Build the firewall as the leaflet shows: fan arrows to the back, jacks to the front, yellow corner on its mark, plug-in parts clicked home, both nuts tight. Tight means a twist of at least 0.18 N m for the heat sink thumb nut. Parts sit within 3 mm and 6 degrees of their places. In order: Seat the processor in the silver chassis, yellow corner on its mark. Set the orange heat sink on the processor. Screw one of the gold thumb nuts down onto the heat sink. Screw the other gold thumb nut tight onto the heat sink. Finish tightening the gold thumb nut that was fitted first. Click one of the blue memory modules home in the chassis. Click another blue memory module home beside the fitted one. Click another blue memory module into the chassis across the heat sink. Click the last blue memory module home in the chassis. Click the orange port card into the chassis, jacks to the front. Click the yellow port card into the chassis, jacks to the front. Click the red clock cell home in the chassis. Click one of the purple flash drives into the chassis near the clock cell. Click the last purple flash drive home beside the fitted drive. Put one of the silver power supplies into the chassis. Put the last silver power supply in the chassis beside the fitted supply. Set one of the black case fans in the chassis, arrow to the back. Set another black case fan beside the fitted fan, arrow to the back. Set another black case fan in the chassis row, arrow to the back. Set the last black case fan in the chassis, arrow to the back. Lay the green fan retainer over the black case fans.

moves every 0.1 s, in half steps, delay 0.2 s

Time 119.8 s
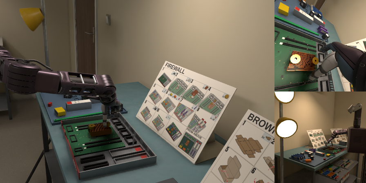C520 R476621492500600500512500599081t513491604i520588605m505588605r492533556l482533550e420562437

R497502503500436500500t500511500i500489500m500488500
R499500504500454500500t500506500i500490500m500488500
R499498502500480500500t500505500i500495500m500495500
Rt500504500i500497500m500495500
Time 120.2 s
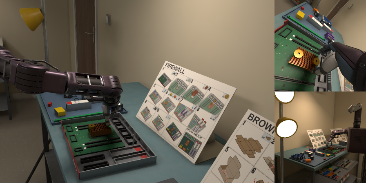C520 R476622492500600500479500598052t513508605i519571605m505573606r492533556l482533550e425563442

hold
Rt500501500i500498500m500498500
R499500502m500499500
Rt500501500
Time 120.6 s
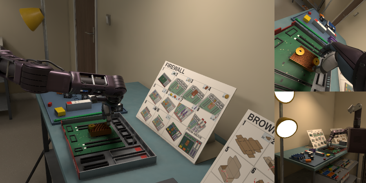C520 R475622492500600500471500596039t513514605i519564606m505565606r492533556l482533550e427564444

hold
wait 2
R499510502
R499520502t500501500i500499500m500499500
R499520502498500501500t500507499i500496499m500496499r500500499l501500499
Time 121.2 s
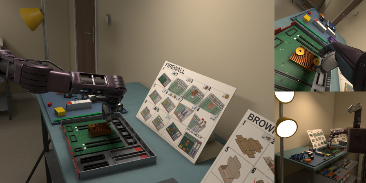C520 R476622493500600500471500596037t513515605i519563606m505564606r492533556l482533550e427564444

R498512501t500502500i500499500m500499500r500501500l501500500
R498506501m500499500
hold
hold
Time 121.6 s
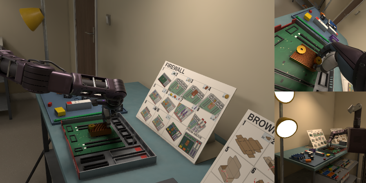C520 R476626493500600500471500596031t513518604i519561605m505562605r492534555l482533550e428564444

R499498502t500505500i500495500m500495500
hold
Rt500505500i500494500m500495500
Rt500505500i500494500m500495500r500499500
Rt500505500i500494500m500495500
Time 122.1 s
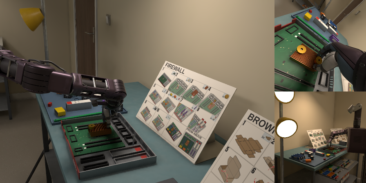C520 R476626493500600500471500596026t513520605i519559606m505559605r492534556l483533550e428564445

Rt500500499i500499500m500497500
Rt501510497i500495498m500496498r500500499l500500499
Rt502520493i499490496m500492496r500500497l500500498
Rt503528489i498486495m499488494
Rt503526490l501500498
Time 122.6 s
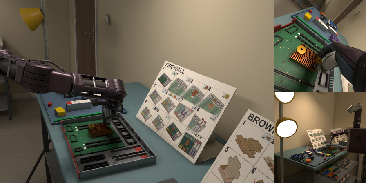C520 R476626493500600500471500596021t513522605i520555606m505555606r492533556l483533550e428564445

Ri498486495r500500498l501500498
Rr500500498
Rr500500498l500500498
hold
R498498501500508500500r500500498l500500498
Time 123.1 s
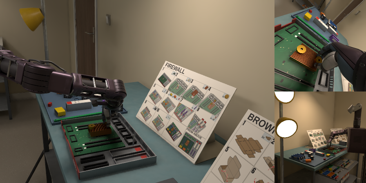C520 R476626493500600500471500596017t513524604i520554605m504554605r492533552l483533547e428564445

R498498501500522500500
R496498501499534498500
R496498501499536498500r500501498l500501499
R496498501500536500500
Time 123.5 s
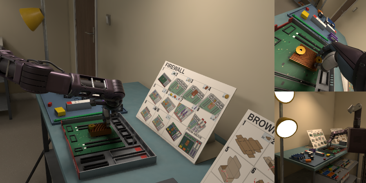C520 R476626493500600500480500598017t512525604i521554605m504554605r492533550l482533545e427564443

R499498502500538500500
R499498502500538500500
R496498501500538500500e481498479
R496498501500536500500t505525490i497486495r499501499l500501499
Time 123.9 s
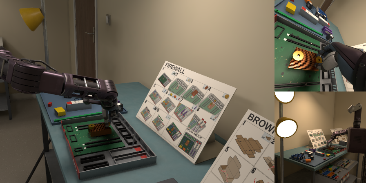C520 R476626493500600499507501600017t511524604i521554605m504554604r492534548l482534544e422562439

R498498501499536498500
R498498501499536498500
R498498501500538500500
R498498501500538500500
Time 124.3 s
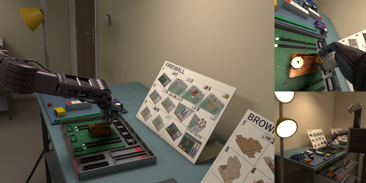C520 R476626493500600499532501595017t512525604i520554605m504554604r491535547l482535543e419561435

R498498501500538500500
R498498501500536500500
R496498501500536500500
R496498501500538500500
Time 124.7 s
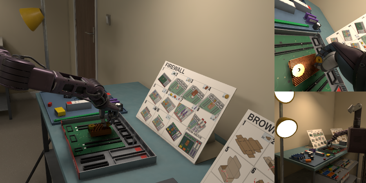C520 R476626493500600500555500583017t512525604i520555605m504554604r491535547l482535543e416558434

R496498501500538500500
R496498501500538500500
R496498501500538500500
R498498501500538500500e499512498
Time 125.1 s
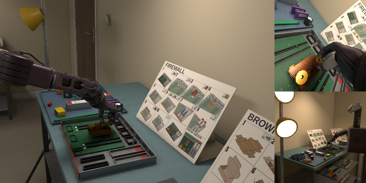C520 R475626493500600500575500566017t512525604i520555605m504554604r491535547l482535543e416555433

R498500501500538500500
R498498501498538501500
R496498501498538501500
R498498501500538500500
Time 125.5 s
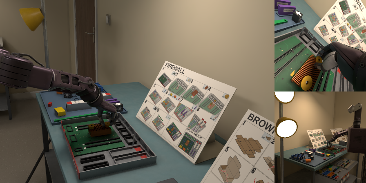C520 R475626493500600500588500548017t512525604i520555605m504554604r491535547l482535543e415556433

R498498501500538500500i498484494m501490496r500501499
R498498501499538498500
R499498502499536498500
R497498503500536500500
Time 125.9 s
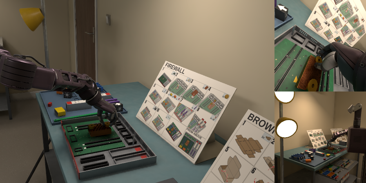C520 R475626493500600500598500520017t513525604i520555605m505554605r491535547l482535543e417558434

R497498503500538500500
R499498502500538500500
R499498502500536500500
R498498501500528500500
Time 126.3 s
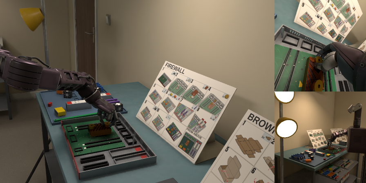C520 R475626493500600500600500493017t512525604i520554605m505554605r491536547l482535543e420560437

R498498501500516500500t508525490m499488495
hold
hold
Rt508519493i497489496m500491496
